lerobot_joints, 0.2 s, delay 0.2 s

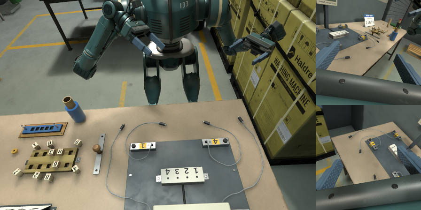R joints 57 35 -22 143 -108 90 4, 366 -69 1119, 53 69 -50, 84 -38 37, 110. L joints -16 24 51 132 -63 85 -44, 308 286 1019, 54 -84 -9, -84 -54 4, 110. Torso joints 341. Base. Camera 956 -38 1493, -65 -5 -76, 2 100 -9
{"right_j1.pos": 56.9, "right_j2.pos": 35.4, "right_j3.pos": -21.7, "right_j4.pos": 142.9, "right_j5.pos": -107.8, "right_j6.pos": 90.1, "right_j7.pos": 4.4, "right_grip.pos": 100, "left_j1.pos": -15.9, "left_j2.pos": 23.6, "left_j3.pos": 50.7, "left_j4.pos": 131.9, "left_j5.pos": -63.4, "left_j6.pos": 85.1, "left_j7.pos": -43.6, "left_grip.pos": 100, "t1.pos": 340.8, "forward.pos": 0.0, "left.pos": 0.0, "turn_left.pos": 0.0}

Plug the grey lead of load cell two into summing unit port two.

{"right_j1.pos": 58.6, "right_j2.pos": 34.9, "right_j3.pos": -21.4, "right_j4.pos": 142.2, "right_j5.pos": -106.8, "right_j6.pos": 91.0, "right_j7.pos": 4.9, "right_grip.pos": 100, "left_j1.pos": -15.3, "left_j2.pos": 24.4, "left_j3.pos": 51.1, "left_j4.pos": 132.4, "left_j5.pos": -63.0, "left_j6.pos": 84.8, "left_j7.pos": -42.2, "left_grip.pos": 100, "t1.pos": 322.7, "forward.pos": 0.0, "left.pos": -0.2, "turn_left.pos": 0.0}
